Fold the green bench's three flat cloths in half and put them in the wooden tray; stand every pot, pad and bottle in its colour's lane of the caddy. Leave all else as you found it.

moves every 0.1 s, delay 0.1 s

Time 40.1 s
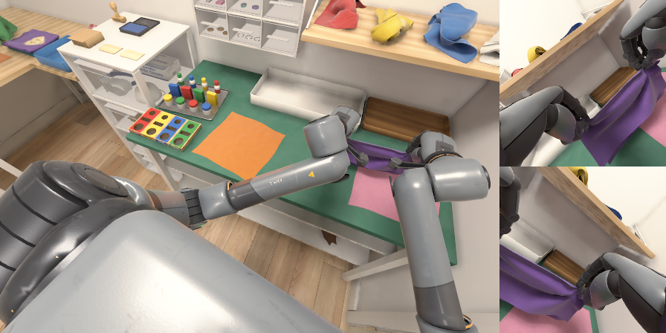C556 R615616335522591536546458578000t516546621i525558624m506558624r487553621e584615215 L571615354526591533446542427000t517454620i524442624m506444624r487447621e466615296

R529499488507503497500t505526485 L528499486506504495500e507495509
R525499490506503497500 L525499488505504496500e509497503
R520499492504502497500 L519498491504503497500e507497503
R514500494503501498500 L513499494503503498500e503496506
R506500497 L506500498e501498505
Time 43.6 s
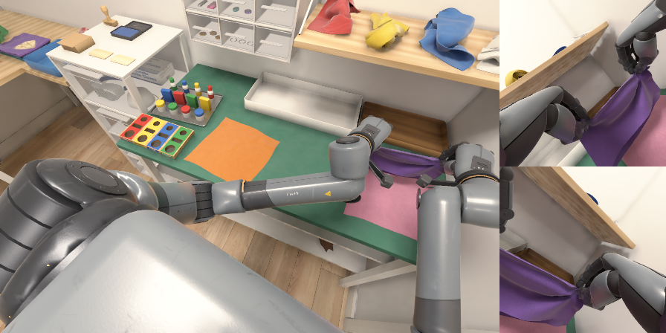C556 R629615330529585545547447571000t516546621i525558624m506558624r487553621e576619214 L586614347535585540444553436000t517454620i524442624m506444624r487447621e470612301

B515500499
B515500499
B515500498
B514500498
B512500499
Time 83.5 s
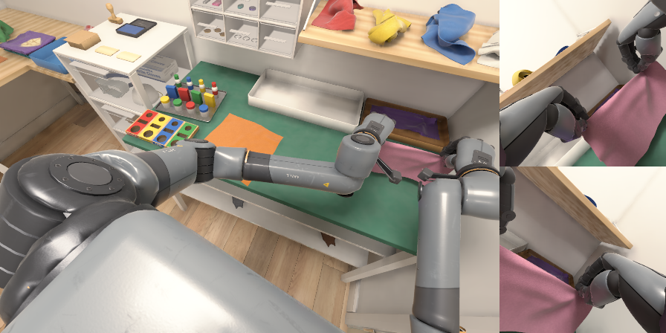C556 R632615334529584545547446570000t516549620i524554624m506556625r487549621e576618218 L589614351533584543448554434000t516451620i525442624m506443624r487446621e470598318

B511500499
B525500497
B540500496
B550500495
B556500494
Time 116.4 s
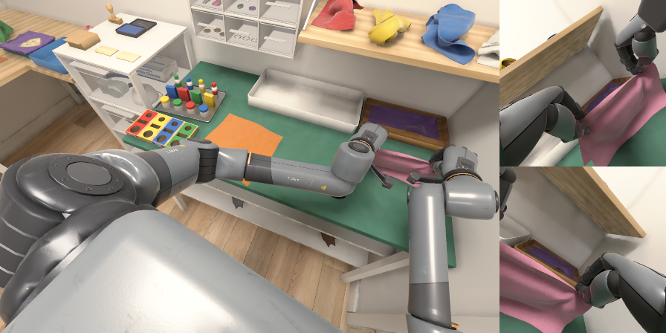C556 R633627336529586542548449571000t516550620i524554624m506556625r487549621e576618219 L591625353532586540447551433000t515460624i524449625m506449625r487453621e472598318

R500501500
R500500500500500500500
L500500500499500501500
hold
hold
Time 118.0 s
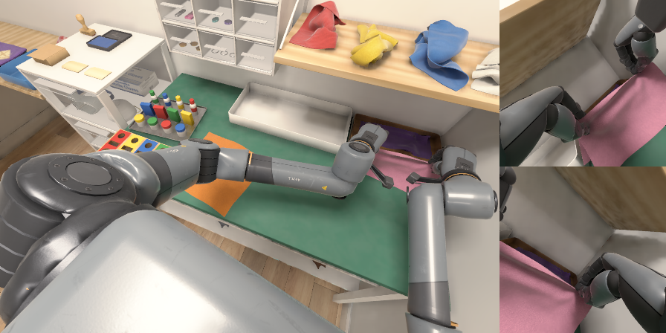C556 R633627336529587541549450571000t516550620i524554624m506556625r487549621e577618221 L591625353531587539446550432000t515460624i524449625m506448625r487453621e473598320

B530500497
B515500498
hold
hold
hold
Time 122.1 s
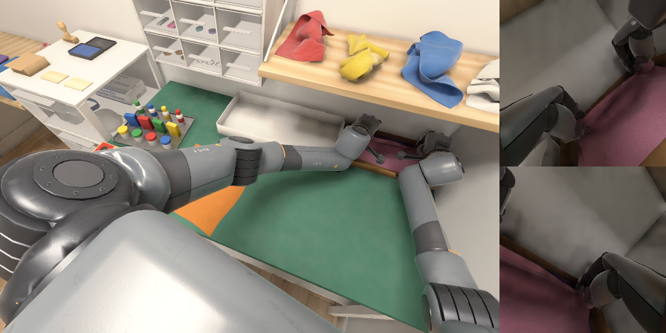C556 R646644363527588539550453572000t516550620i524554624m506556625r487549621e586603247 L603642380529588537445547431000t515460624i524449625m506448625r487453621e495591313

R500493499501500499500 L499492499
R499488499 L498488499501500498500
R499484498502500499500 L498484499502501498500e490498509
R499481497503500498500 L498481498503501498500e489498510
R499480496503500498500 L498480497503500498500e489499508
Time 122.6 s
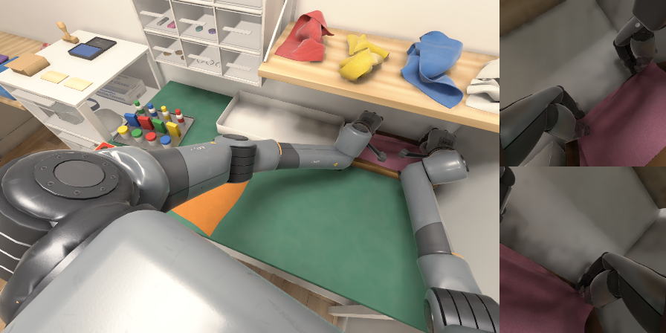C556 R646638363528587541549450571000t516550620i524554624m506556625r487549621e587604243 L603636380532587539446550432000t515460624i524449625m506448625r487453621e490591317

R499479496503500498500 L498480497503500497500e490500507
R498479496503500497500 L498479497503500497500
R498480496503500497500 L498479497503500498500
R498479496503500498500 L497479496503500498500
R498480495503500498500 L497479496503500497500
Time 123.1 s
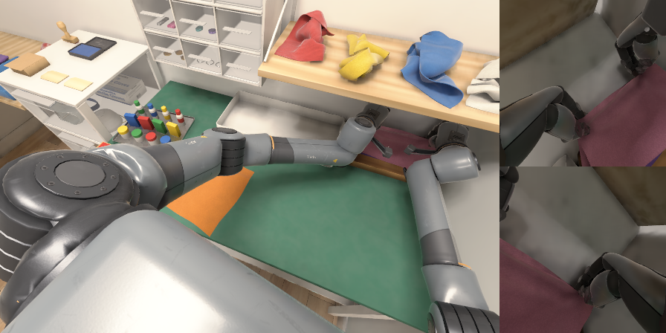C556 R645626361532583546547444568000t516550620i524554624m506556625r487549621e588606239 L602625378535583544448556435000t515460624i524449625m506448625r487453621e485590320

R498480495503500498500 L497480496503500497500
R498481495503500498500 L497481496503500497500
R498484495503500498500 L497483496503500498500
R498488496503500498500 L497487496502500499500
R499491498 L498492498501500499500
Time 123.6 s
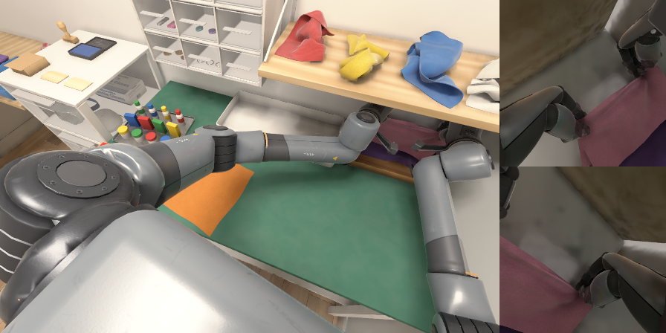C556 R644616359535579551544438565000t516550620i524554624m506556625r487549621e588608235 L601614376539578548451562439000t515460624i524449625m506448625r487453621e481590321

R499496499 L499496499
R500498500
hold
hold
hold
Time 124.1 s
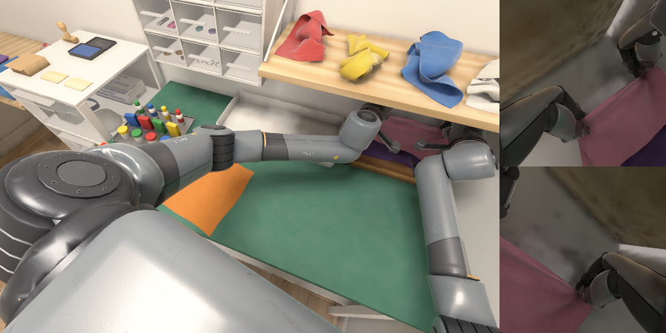C556 R643614358535578552544437564000t516550620i524554624m506556625r487549621e588608235 L601613375539578549452563439000t515460624i524449625m506449625r487453621e481590321

hold
hold
hold
hold
B494500500
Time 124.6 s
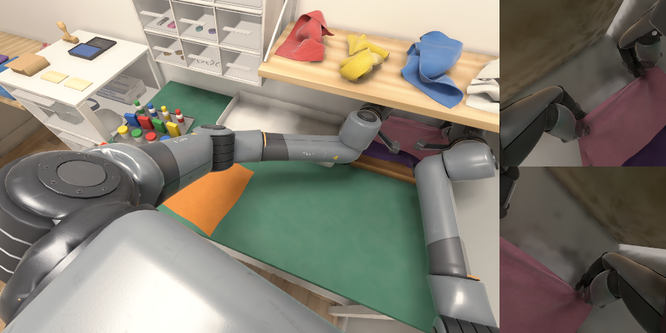C556 R643615358535578552544437564000t516550620i524554624m506556625r487549621e588608235 L601613375539578549452563439000t515460624i524449625m506449625r487453621e481590321

B481500501
B467500503
B455500505
R497495495 B446500506
B442500507
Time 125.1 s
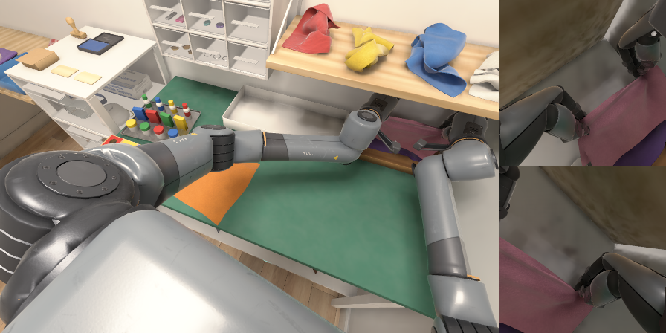C556 R643615358535578552544438565000t516550620i524554624m506556625r487549621e586608232 L601613375539578549452562439000t515460624i524449625m506448625r487453621e479590318

B443499507
B449499506
B458500503
B471500500
B486500500
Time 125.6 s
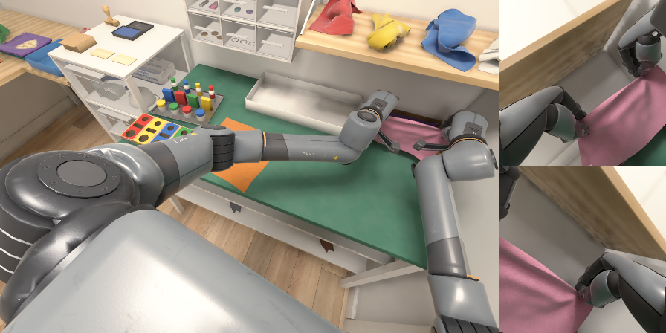C556 R643614359535578552544437564000t516550620i524554624m506556625r487549621e588608235 L601612375540578549452563439000t515460624i524449625m506449625r487453621e481590321

hold
hold
hold
hold
hold
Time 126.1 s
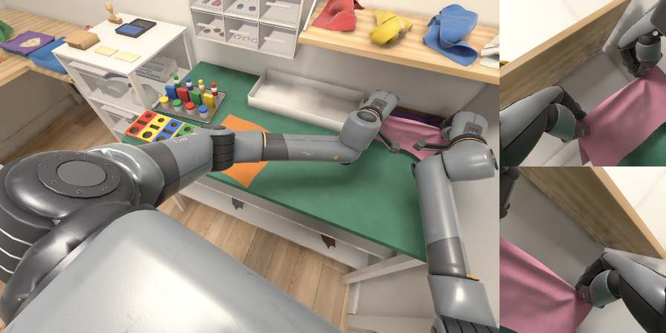C556 R643615358535578552544438564000t516550620i524554624m506556625r487549621e588608235 L601613375539578549452563439000t515460624i524449625m506449625r487453621e481590321

hold
hold
hold
hold
hold
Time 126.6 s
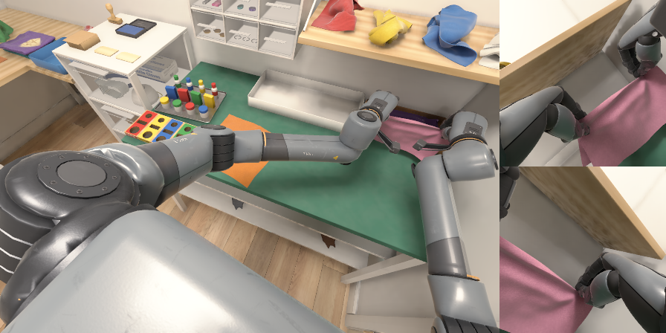C556 R643615358535578552544437564000t516550620i524554624m506556625r487549621e588608235 L601613375539578549452563439000t515460624i524449625m506449625r487453621e481590321

hold
L500500500
hold
hold
R500500498499500501500 L500501498499500501500
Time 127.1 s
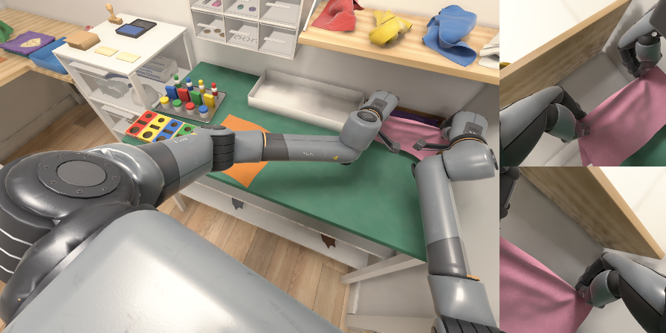C556 R643615358535578552544437564000t516550620i524554624m506556625r487549621e588608235 L601613375539578549452563439000t515460624i524449625m506449625r487453621e481590321

R500500496498499501500 L500503496498499502500
R500501493496499502500 L499506493497498503500
R499502490495499503500 L499508491496498504500
R499502489495498504500 L499509490495497504500
R498503488494498504500 L498509488494497504500
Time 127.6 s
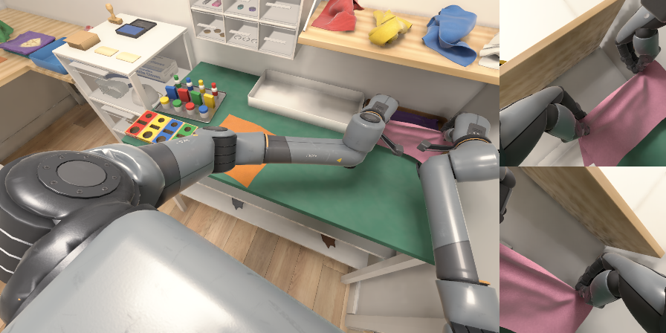C556 R643615355531582547545443569000t516550620i524554624m506556625r487549621e592607231 L600616372534582545451557434000t515460624i524449625m506448625r487453621e483591320

R497503488494499504500 L497510488495498504500
R495503489495499503500 L497510489495498504500
R495503489495499503500 L497510488495498504500
R495504489495499503500 L496509488496499503500
R495505489495499503500 L496510488496499503500
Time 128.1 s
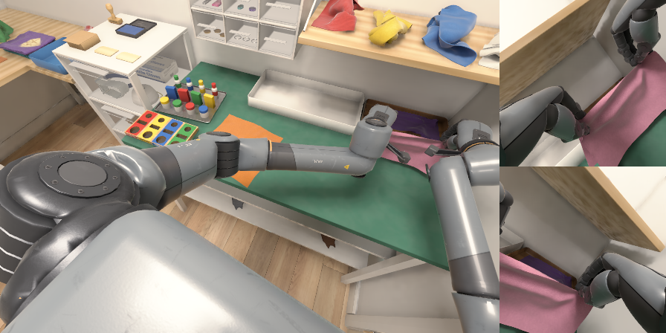C556 R641617348525588539547453575000t516550620i524554624m506556625r487549621e596606226 L599622365526589538450546427000t515460624i524449625m506448625r487453621e484593318

R495505489496499503500 L495510488496498503500
R495505489496499503500 L495509488496499503500
R495504488496500502500 L495508488496499503500e498502499
R495504488497500502500 L495506487497499502500e497502500
R495504487497500502500 L494505487497500502500
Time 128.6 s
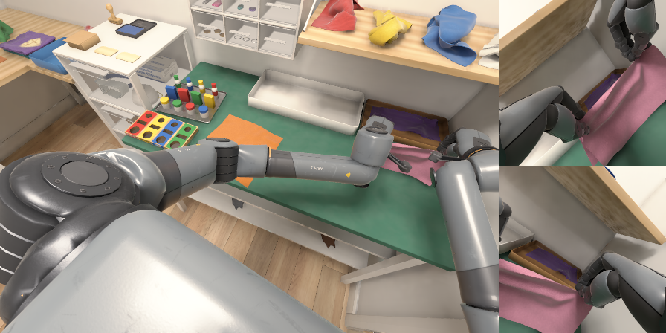C556 R638620341520592533548462579000t516550620i524554624m506556625r487549621e596607221 L596627358521592532449538423000t515460624i524449625m506448625r487453621e483595317

R495503487497500501500 L494504487
R495502489498500501500 L495502488498500501500
R496501492 L496501491
R497501494499500501500 L497501494499500501500
hold
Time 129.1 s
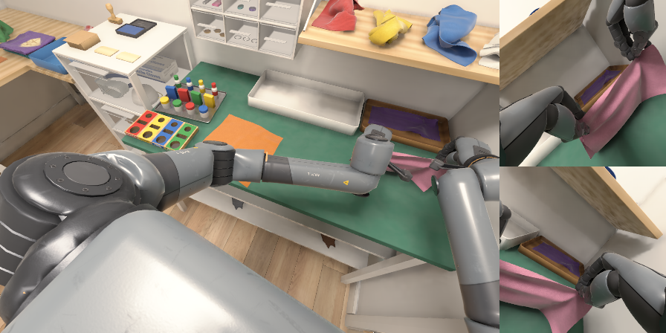C556 R635622336518594529549465580000t516550620i524554624m506556625r487549621e596608217 L593629352519594529449534421000t515460624i524449625m506448625r487453621e481597316

hold
hold
L500500500
hold
hold
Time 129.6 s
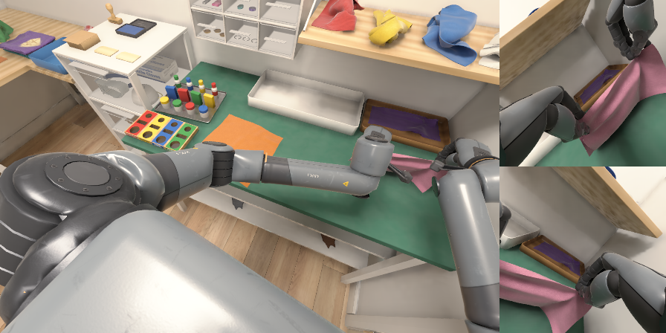C556 R635622335518594529549466580000t516550620i524554624m506556625r487549621e596608217 L593629352519594528448534421000t515460624i524449625m506448625r487453621e481597316

hold
hold
hold
hold
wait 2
Re490506504
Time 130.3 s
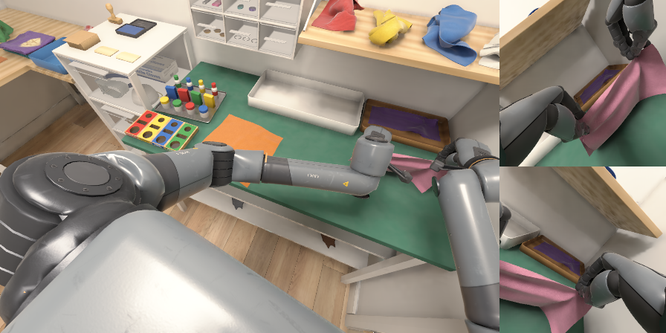C556 R635622335518594529549466580000t516550620i524554624m506556625r487549621e596608217 L593629352519594528448534421000t515460624i524449625m506448625r487453621e481597316

Re479512510
Re475513512
R500499500e476511513
Re484507509
hold
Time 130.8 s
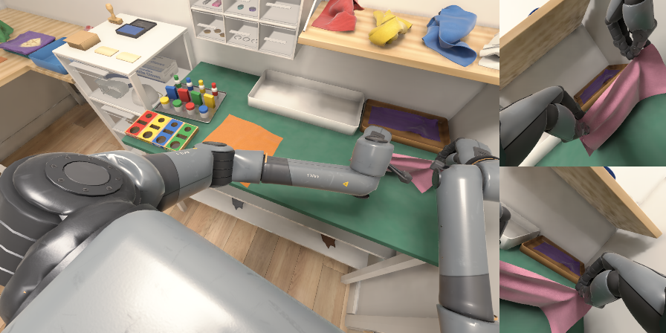C556 R635622335517594529549466580000t516550620i524554624m506556625r487549621e585613223 L593629352519594528448534421000t515460624i524449625m506448625r487453621e481597315

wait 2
R500500500
hold
R500500501 L500500501
R501500502 L501500502
R503500504 L503500505
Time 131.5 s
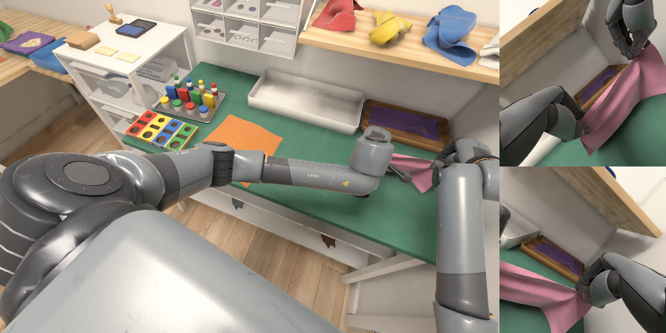C556 R635622336518594529549466580000t516550620i524554624m506556625r487549621e585613223 L593629352519594528448534421000t515460624i524449625m506448625r487453621e481597316

R504500506 L504500507
R504500507 L504500508
R504500508 L504500509
R505500509 L505499509
R505500509 L505500509
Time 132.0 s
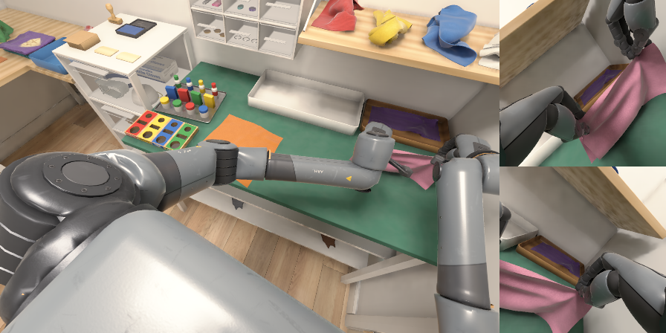C556 R638622340518594529549466580000t516550620i524554624m506556625r487549621e587611227 L596629357519594528448534421000t515460624i524449625m506448625r487453621e484595316

R504500509 L505500508
R504500507 L504500508
R503499506 L503500507
R502500504 L502500504
R501500502501500500500 L501500502
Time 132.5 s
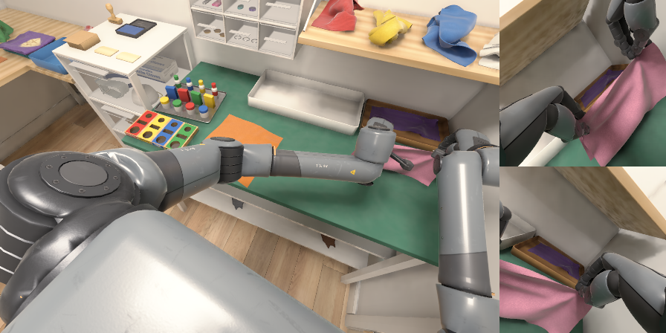C556 R640622343518594529549466580000t516550620i524554624m506556625r487549621e588610230 L598629361518594528448534421000t515460624i524449625m506448625r487453621e486594316

hold
hold
R500500500
L500500500
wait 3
R500500500 L501501501
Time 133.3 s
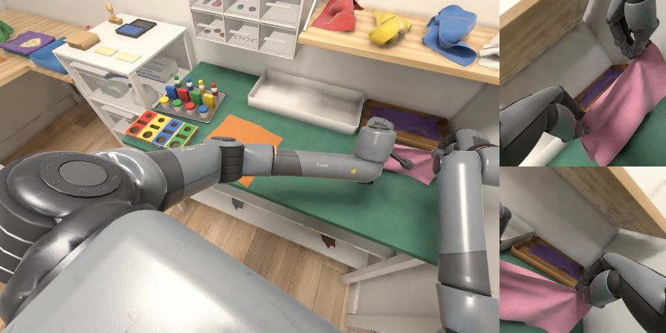C556 R640622344518594530549466580000t516550620i524554624m506556625r487549621e588610230 L598629361519594528448534421000t515460624i524449625m506448625r487453621e486594316

R500502501 L502502503
R500503501 L502503504501499499500
R500505500499499500500 L501504503
R499506497 L501506501500500500500
R498507495499500500500 L500507500
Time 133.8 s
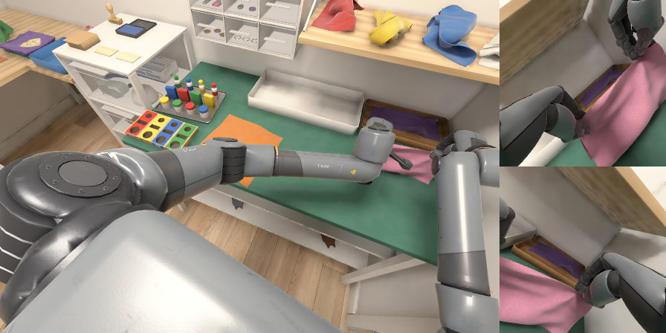C556 R640624343517594529548466581000t516550620i524554624m506556625r487549621e588610230 L599631362519594529449535421000t515460624i524449625m506448625r487453621e487594315

R497508493499500501500 L500507500
R496509491498500501500 L499507500
R496509491498500501500 L499507499
R497509492498500501500 L499506499
R497509493 L499506498
